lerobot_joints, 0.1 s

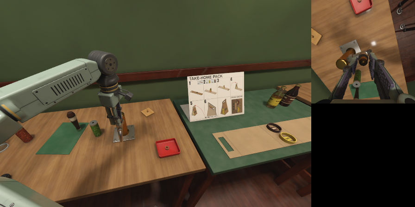R joints -68 113 75 108 63 97 68, 655 61 994, 0 0 -100, -92 40 0, 31. Torso joints 618. Base. Camera 241 -19 1363, 78 -18 -60, -22 -98 0
{"j1.pos": -67.6, "j2.pos": 112.8, "j3.pos": 74.7, "j4.pos": 108.2, "j5.pos": 63.4, "j6.pos": 96.5, "j7.pos": 68.5, "grip.pos": 26, "t1.pos": 618.4, "forward.pos": 0.0, "left.pos": 0.0, "turn_left.pos": 0.0}

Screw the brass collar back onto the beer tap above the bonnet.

{"j1.pos": -67.9, "j2.pos": 113.1, "j3.pos": 74.9, "j4.pos": 108.4, "j5.pos": 63.2, "j6.pos": 95.9, "j7.pos": 40.3, "grip.pos": 26, "t1.pos": 618.5, "forward.pos": 0.0, "left.pos": 0.0, "turn_left.pos": 0.0}
